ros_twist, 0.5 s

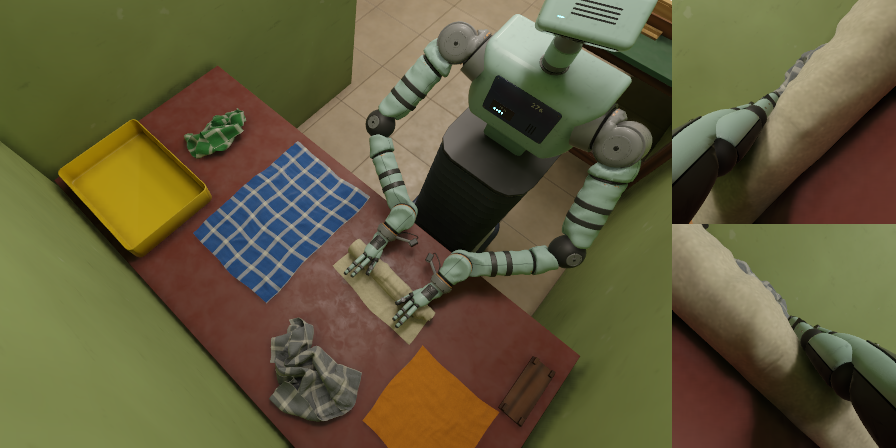R 578 -73 -4, 46 -2 -89, 88 -7 46, 27, tips 48 85 64, 23 121 81, 3 129 86. L 592 116 -3, 46 -4 -89, -88 6 -46, 26, tips 47 -86 64, 23 -121 82, 3 -129 85. Base. Camera 927 111 1178, -30 -27 -91, -68 73 1

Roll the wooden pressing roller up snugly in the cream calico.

right_twist: {linear: {x: 0.054, y: -0.004, z: 0.002}, angular: {x: 0.00, y: 0.00, z: 0.00}}
right_gripper: {position: 0.026}
right_thumb: {thumb_x: -0.001, thumb_y: 0.003, thumb_z: -0.002}
right_index: {index_x: 0.000, index_y: 0.000, index_z: 0.000}
right_middle: {middle_x: 0.000, middle_y: 0.000, middle_z: 0.000}
left_twist: {linear: {x: 0.054, y: -0.004, z: 0.001}, angular: {x: 0.00, y: 0.00, z: 0.00}}
left_gripper: {position: 0.025}
left_thumb: {thumb_x: 0.000, thumb_y: -0.002, thumb_z: -0.003}
left_index: {index_x: 0.000, index_y: 0.000, index_z: 0.000}
left_middle: {middle_x: 0.000, middle_y: 0.000, middle_z: 0.000}
cmd_vel: {linear: {x: 0.000, y: 0.000}, angular: {z: 0.000}}
